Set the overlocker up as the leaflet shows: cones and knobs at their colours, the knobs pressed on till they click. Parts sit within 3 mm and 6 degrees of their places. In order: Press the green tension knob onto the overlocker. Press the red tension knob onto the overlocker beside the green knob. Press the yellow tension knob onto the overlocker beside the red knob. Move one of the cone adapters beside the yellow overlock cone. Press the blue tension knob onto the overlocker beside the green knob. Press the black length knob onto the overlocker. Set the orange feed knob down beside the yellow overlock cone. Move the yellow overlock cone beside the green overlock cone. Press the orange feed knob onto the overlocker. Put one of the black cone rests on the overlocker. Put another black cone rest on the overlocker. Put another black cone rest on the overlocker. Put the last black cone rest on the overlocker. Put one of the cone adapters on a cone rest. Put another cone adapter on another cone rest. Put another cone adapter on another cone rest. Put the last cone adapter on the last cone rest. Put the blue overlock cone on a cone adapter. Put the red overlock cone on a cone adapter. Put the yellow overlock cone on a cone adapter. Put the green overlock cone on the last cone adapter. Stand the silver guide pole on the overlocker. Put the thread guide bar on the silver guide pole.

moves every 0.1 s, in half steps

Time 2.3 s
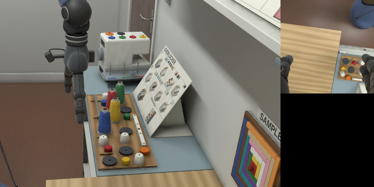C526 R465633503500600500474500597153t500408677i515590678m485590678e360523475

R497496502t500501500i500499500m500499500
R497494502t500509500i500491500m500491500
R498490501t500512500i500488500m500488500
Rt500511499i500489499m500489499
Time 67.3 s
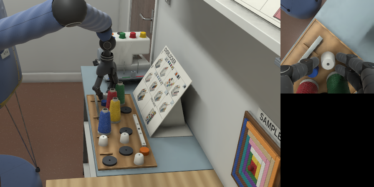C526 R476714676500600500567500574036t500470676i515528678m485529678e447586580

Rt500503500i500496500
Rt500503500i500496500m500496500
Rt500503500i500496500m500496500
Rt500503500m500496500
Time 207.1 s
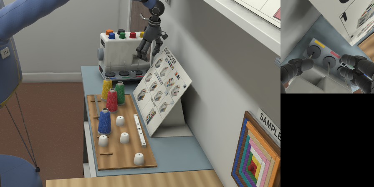C526 R528678722496599512437507422057t500460665i515539667m485539667e448569636

hold
R497498502
hold
Rt500497503i500502502m500502502
Rt500485509i500514508m500514508
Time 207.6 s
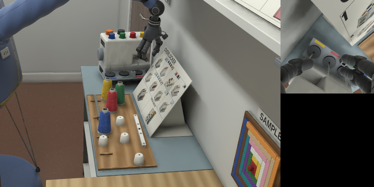C526 R528678722496599512437507422061t500458667i515541668m485541668e448568636

Rt500468513i500532512m500532512
Rt500459509i500541509m500540509
Rt500466503i500535503m500534503
hold
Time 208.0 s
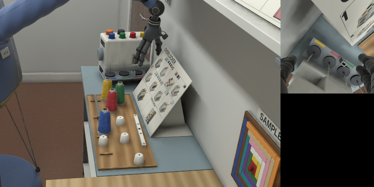C526 R528678722496599512437507422150t500413678i515586679m485586679e448568636

Rt500491498i500508499m500509499
hold
hold
R498482501t500508500i500492500m500491500
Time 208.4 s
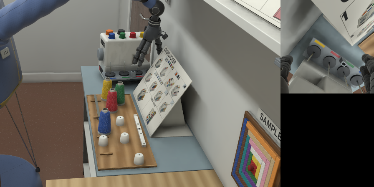C526 R528678722496599512437507422153t500408677i515590678m485591678e448568636

R496466498499502498500t500512500i500488500m500487500
R492450486499504498500t500511499i500489499
R487442470497506500500t500509499i500490499m500490499
R482444448497508500500t500507500i500489500m500490500
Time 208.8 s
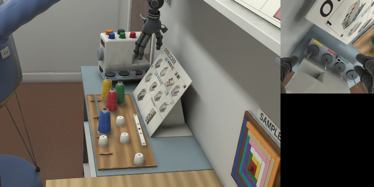C526 R526668717497599511435507425129t500423677i515574678m485574678e444563633

R477458432497508500500t500506500i500488500m500489500e472468448
R473472417498508501500t500506500i500488500m500489500e474474434
R470484414498508501500t500507500i500488500m500489500e476482427
R472496415497510500500t500508500i500488500m500489500
